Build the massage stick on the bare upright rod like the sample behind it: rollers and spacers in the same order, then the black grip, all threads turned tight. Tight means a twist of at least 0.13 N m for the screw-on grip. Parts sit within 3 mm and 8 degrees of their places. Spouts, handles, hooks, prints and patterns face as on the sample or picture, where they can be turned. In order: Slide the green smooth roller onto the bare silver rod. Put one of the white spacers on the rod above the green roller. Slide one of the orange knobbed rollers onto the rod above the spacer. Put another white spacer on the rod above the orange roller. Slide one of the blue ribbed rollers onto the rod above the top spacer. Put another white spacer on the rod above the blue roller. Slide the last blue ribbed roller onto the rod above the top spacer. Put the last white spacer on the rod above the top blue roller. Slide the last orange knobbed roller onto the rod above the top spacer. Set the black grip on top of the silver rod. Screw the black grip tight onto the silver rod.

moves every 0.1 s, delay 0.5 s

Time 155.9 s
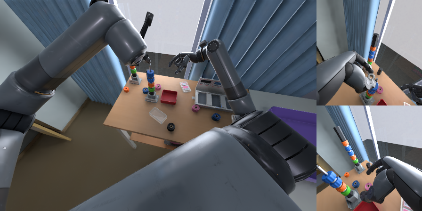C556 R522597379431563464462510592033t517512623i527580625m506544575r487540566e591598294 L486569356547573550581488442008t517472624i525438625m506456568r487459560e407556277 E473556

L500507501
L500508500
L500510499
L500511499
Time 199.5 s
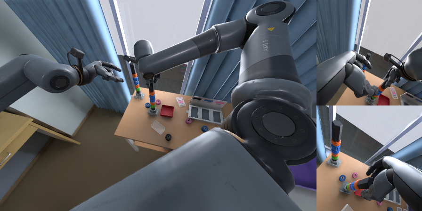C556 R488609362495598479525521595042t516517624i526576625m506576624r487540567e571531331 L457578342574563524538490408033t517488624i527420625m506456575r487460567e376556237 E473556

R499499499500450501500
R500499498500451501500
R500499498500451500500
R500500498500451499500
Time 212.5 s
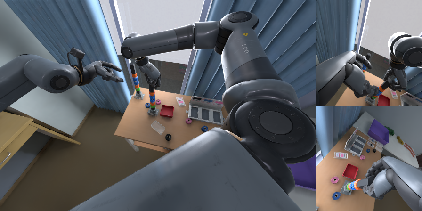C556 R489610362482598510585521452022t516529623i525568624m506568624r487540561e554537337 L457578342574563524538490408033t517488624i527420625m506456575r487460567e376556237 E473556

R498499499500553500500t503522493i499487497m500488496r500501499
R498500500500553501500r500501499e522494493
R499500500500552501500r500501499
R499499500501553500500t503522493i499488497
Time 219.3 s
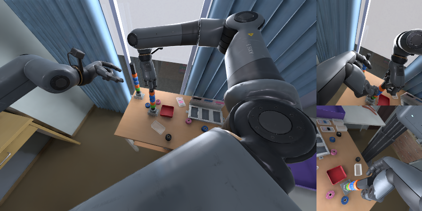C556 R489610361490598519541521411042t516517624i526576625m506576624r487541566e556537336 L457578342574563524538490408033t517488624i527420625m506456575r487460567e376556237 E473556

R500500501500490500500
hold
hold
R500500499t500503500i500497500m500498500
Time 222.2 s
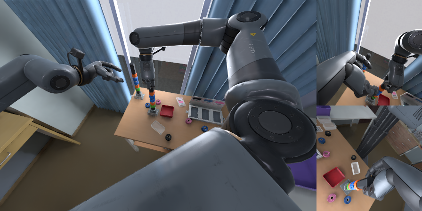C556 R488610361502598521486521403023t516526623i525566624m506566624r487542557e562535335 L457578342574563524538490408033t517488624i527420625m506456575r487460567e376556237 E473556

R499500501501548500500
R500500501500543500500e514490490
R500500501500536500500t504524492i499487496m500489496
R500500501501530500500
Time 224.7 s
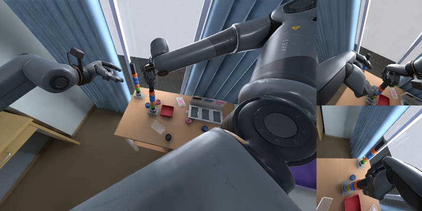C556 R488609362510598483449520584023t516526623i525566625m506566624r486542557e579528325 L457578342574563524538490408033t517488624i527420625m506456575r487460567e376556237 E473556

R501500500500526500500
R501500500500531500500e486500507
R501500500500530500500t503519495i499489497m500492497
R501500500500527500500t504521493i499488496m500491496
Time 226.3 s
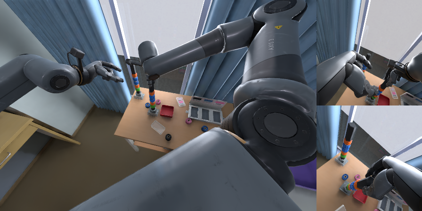C556 R488610362495598480524521595023t517526623i525566625m506566624r486542557e571529330 L457578342574563524538490408033t517488624i527420625m506456575r487460567e376556237 E473556

R500500499500520500500t503519495m500493498
R500500500500514500500
R500500500499507500500
R500500500499502500500
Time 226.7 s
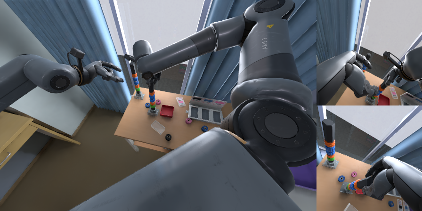C556 R488610362487598483557521580023t517526623i525566625m506566624r486542557e566529332 L457578342574563524538490408033t517488624i527420625m506456575r487460567e376556237 E473556

hold
hold
Rt501510498i500495499m500496499
Rt500499500i500499500m500499500
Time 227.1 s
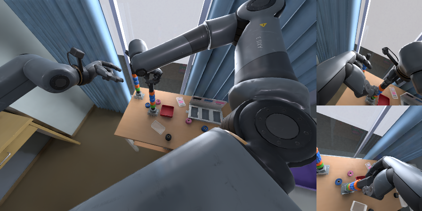C556 R488610362483598487576521562023t517526623i525566625m506566624r486542557e562529333 L457578342574563524538490408033t517488624i527420625m506456575r487460567e376556237 E473556

Ri500501500m500501500
Rt500499500i500502500m500502500
Rt500499500i500503500m500503500
Rt500498500i500503500m500503500
Rt500493500i501507500m500507500r500499504
Rt501494500r500499505
Rm500505500r500499505
Rr500499505
Rr500499505
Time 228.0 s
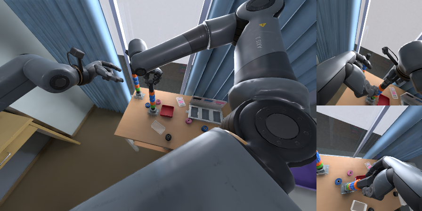C556 R488610362483598487576521561029t516523624i526569625m506569624r486542557e561529333 L457578342574563524538490408033t517488624i527420625m506456575r487460567e376556237 E473556

hold
R500500500500497500500
R500500500500491500500
R499500500500482500500
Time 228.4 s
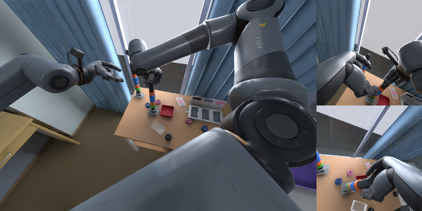C556 R488610362483598486576521561042t517517624i526576625m506576624r487541563e561529333 L457578342574563524538490408033t517488624i527420625m506456575r487460567e376556237 E473556

R499500500500472500500
R499500500500464500500
R499500500500458500500e522496491
R499500500500455500500
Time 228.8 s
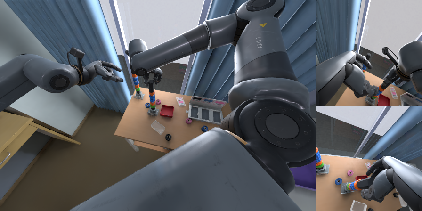C556 R488610362484598486572521566042t517517624i526576625m506576624r487540566e562529333 L457578342574563524538490408033t517488624i527420625m506456575r487460567e376556237 E473556

R498500499500454501500
R498500499500454501500
R499500499500454500500
R499500499500454500500e512496492
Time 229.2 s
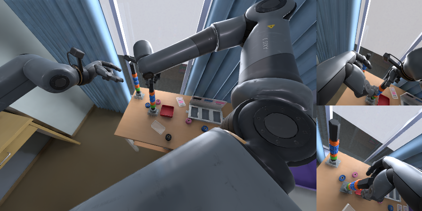C556 R488610362494598480530521593042t517517624i526576625m506576624r487540566e569529331 L457578342574563524538490408033t517488624i527420625m506456575r487460567e376556237 E473556

R499500499500453500500
R499499499500457500500
R499500498500462500500
R500500499500471501500
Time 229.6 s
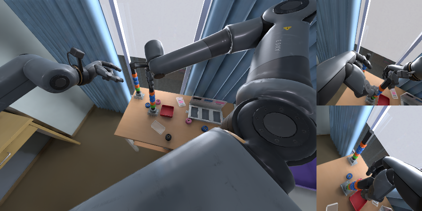C556 R488610362506598480472521594042t517517624i526576625m506576624r487540566e576529327 L457578342574563524538490408033t517488624i527420625m506456575r487460567e376556237 E473556

R500500499500479500500
R500499500500487500500
hold
hold
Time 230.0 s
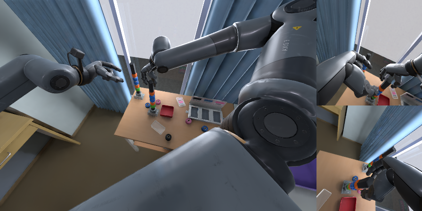C556 R488610362518598489417521551042t517517624i526576625m506576624r487540566e580528325 L457578342574563524538490408033t517488624i527420625m506456575r487460567e376556237 E473556

hold
Rt500506500i499494500m500495500
Rt500511500i499489500m500489500
Rt500502500i500498500m500497500
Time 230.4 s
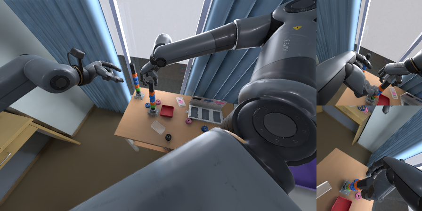C556 R487610362519598493407520532042t517517624i526576625m506576624r487540566e579528325 L457578342574563524538490408033t517488624i527420625m506456575r487460567e376556237 E473556

Rt500511498i500495499m500495499r500500499
Rt502524493i499489497m500490496r500500497
Rt504536485i498481494m500483493
Rt504535485i498480494m500482493r500500497
Rt505535485i498479493m500482493r500500497
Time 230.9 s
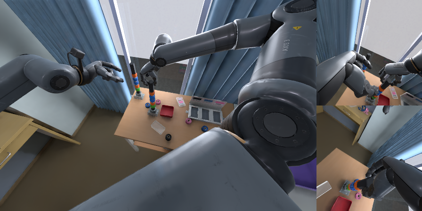C556 R488610362519598493408520532028t517524624i525568625m506569625r487540566e579528325 L457578342574563524538490408033t517488624i527420625m506456575r487460567e376556237 E473556

R500500500500504500500t505534485i498480493r500500497
R501500500500512499500t505532487i498481494m500484494r500500497
R501500500500522499500t504529489i499483495m500485495r500500497e500497499
R501500501500530500500t504526490i499485495m500487495
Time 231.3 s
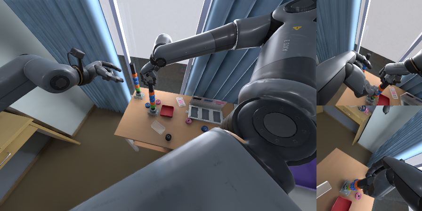C556 R488610362519598493408520532023t517529623i525568624m506568624r487540564e579528325 L457578342574563524538490408033t517488624i527420625m506456575r487460567e376556237 E473556

R501500501500531500500t504524492i499486496r500501498
R500500501500528500500t504522492i499487496m500489495
R500500501500523500500t504522493i499488497m500489496r500501499
R500500501500518500500t504521493i499489497m500490496r500501499
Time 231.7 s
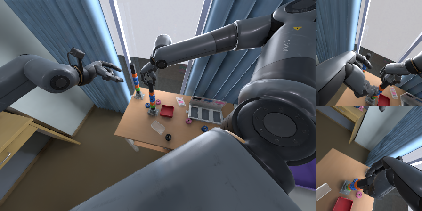C556 R488610362518598490415520548023t516528623i525567625m506568624r487540559e580528325 L457578342574563524538490408033t517488624i527420625m506456575r487460567e376556237 E473556

R500500501500511499500t505522493r500501499
R500500500499505499500r500501499
hold
hold
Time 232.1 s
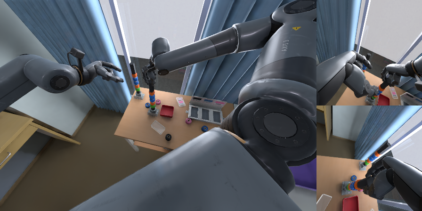C556 R488610362512598484441520579023t515528623i525567624m506568624r487541557e580529325 L457578342574563524538490408033t517488624i527420625m506456575r487460567e376556237 E473556

R500500500500506500500t507523493i499489497m500489496
R501500500500512500500
R501500500500517500500e495497502
R501500501500520499500
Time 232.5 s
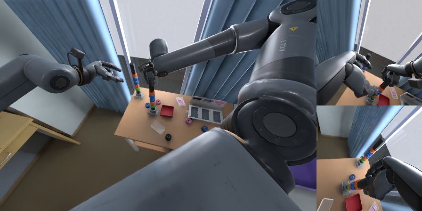C556 R488610362510598482450521584023t514527623i525566624m506568624r486543556e579529326 L457578342574563524538490408033t517488624i527420625m506456575r487460567e376556237 E473556

R500500501500520499500
R500500500499518500500t507522493m500492498
R500500500499513500500
R499500500500509499500t509521494m500494498
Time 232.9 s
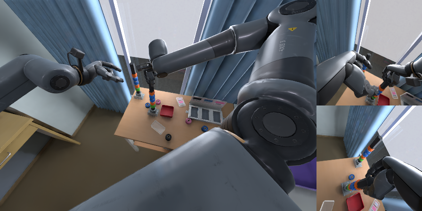C556 R488610362507598481463520591022t515528623i525566624m506567624r486543556e578528326 L457578342574563524538490408033t517488624i527420625m506456575r487460567e376556237 E473556

R499500500500505499500t510520494i499490497
Rt511519494m500495498
Rt511518495i499491497
Rm500496498
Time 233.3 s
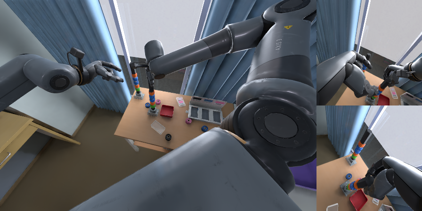C556 R488610362502598480485521597021t513528623i525566624m506565623r486543556e576528327 L457578342574563524538490408033t517488624i527420625m506456575r487460567e376556237 E473556

Rt509514497i499493498m500497499
Rt503505499i500497500m500499500
Rt499500500i500500501m500501500
R499500500500501500500t500499500i500501500m500502500
Rt501498500i500502500m500502500
Ri500502499m500503500
Rt502494500i501506500m500506501r500499502
Rt503488500i501511500m500512501r500499505
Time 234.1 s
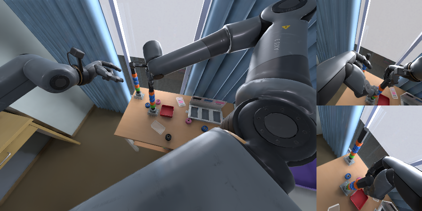C556 R488610362502598480491520597022t513527623i525567624m506565623r486543556e575529328 L457578342574563524538490408033t517488624i527420625m506456575r487460567e376556237 E473556

Rt503484500i501515500m500516501r500497506
R501500500t502489500i501510500r500498506 L501500500
Rr500499505
Rr500500504
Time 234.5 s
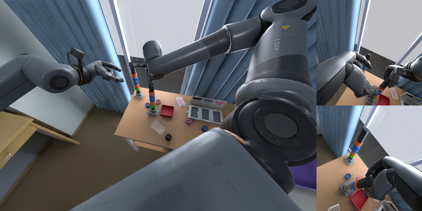C556 R488610362501598480491520598028t513524623i526569624m506568624r486543556e575529328 L457578342574563524538490408033t517488624i527420625m506456575r487460567e376556237 E473556

R500500500i500501500
Rt501500500
R500499500
R500495500
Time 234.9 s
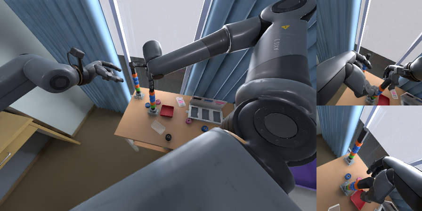C556 R488610362502598480492520598058t516509623i527584625m506584625r487540563e575529328 L457578342574563524538490408033t517488624i527420625m506456575r487460567e376556237 E473556

R501490500
R502482499
R504474499
R510467500
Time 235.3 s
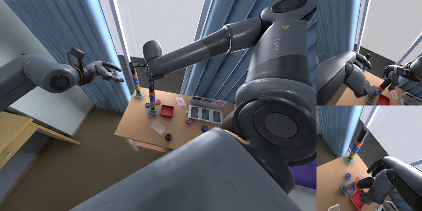C556 R488610362502598480492521598060t517508623i527585625m506585625r487540566e575529328 L457578342574563524538490408033t517488624i527420625m506456575r487460567e376556237 E473556

R517462500
R525463500
R532470500
R533479500 L500500500
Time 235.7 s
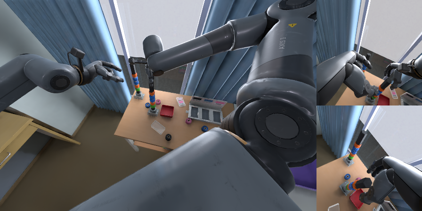C556 R489604362501598480492520598060t517508623i527585625m506585625r487540566e576527327 L457578342574563524538490408033t517488624i527420625m506456575r487460567e376556237 E473556

R530488501
R523494501
R515498501 L499500500
R507500500
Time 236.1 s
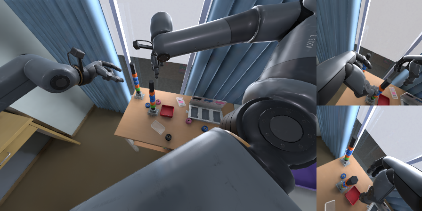C556 R499587362501598480492520598060t517508623i527585625m506585625r487540566e587522317 L457578342574563524538490408033t517488624i527420625m506456575r487460567e376556237 E473556

hold
hold
hold
hold
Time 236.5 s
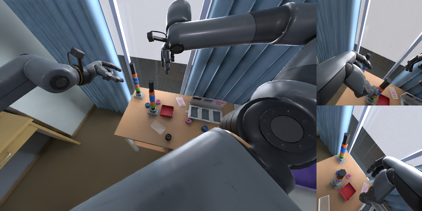C556 R510583363501598480492520598060t517508623i527585625m506585625r487540566e595523310 L457578342574563524538490408033t517488624i527420625m506456575r487460567e376556237 E473556

hold
hold
hold
hold
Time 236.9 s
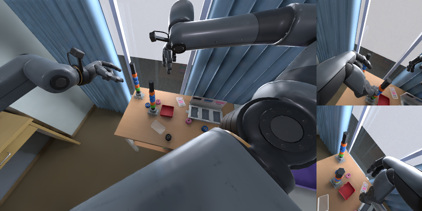C556 R510584363502598480492520598060t517508623i527585625m506585625r487540566e595523309 L457578342574563524538490408033t517488624i527420625m506456575r487460567e376556237 E473556

hold
hold
hold
hold
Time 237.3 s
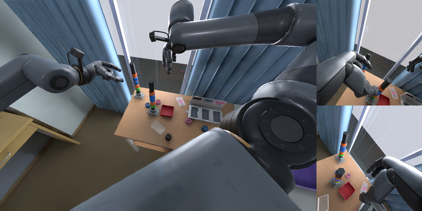C556 R510584363502598480492520598060t517508623i527585625m506585625r487540566e595523309 L457578342574563524538490408033t517488624i527420625m506456575r487460567e376556237 E473556

done
